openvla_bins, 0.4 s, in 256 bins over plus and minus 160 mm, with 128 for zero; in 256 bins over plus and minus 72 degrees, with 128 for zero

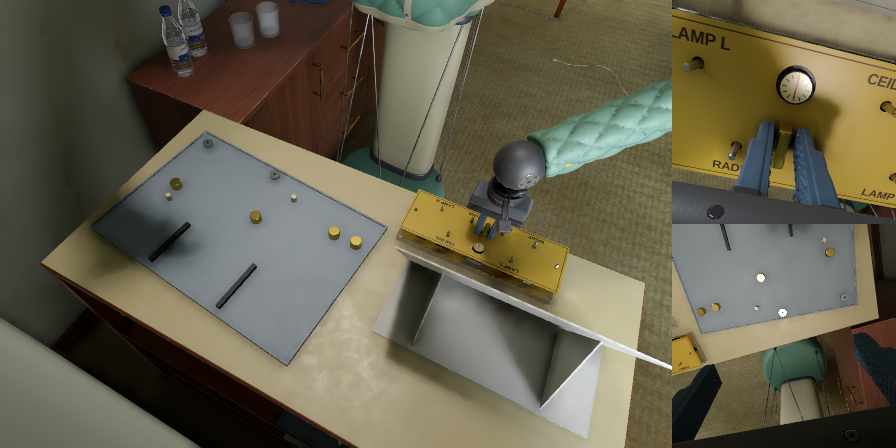R -223 -373 623, -1 57 82, -85 -44 30, 110. L 327 15 943, -1 58 81, -88 -39 27, 18. Camera 1660, 1 -58 -82

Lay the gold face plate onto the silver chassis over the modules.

128 128 128 128 128 128 255 127 118 115 128 128 128 41
